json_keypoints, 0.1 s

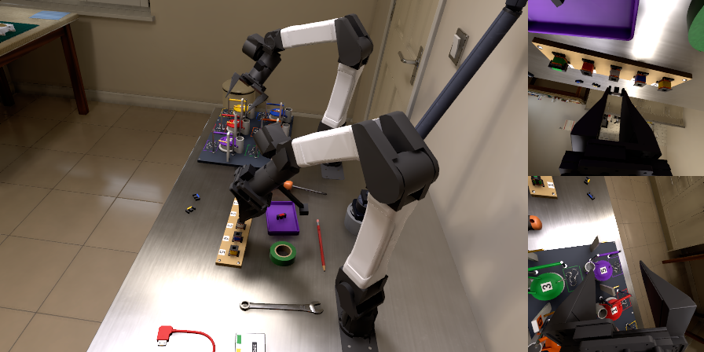R 370 -318 995, 55 46 -70, 82 -14 55, 75. L 310 63 880, 66 -9 -75, 9 99 -4, 24. Camera 261 778 1511, 1 -81 -58, -100 -5 6
{"right": {"points": [304.7, -373.7, 1078.5, 331.4, -311.6, 968.6, 409.5, -325.1, 1021.0]}, "left": {"points": [230.4, 73.8, 969.3, 311.7, 85.0, 879.0, 307.6, 41.1, 880.6]}}

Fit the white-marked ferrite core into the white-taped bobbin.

{"left": {"points": [229.1, 70.3, 965.9, 310.8, 79.9, 876.2, 307.4, 39.3, 878.0]}}
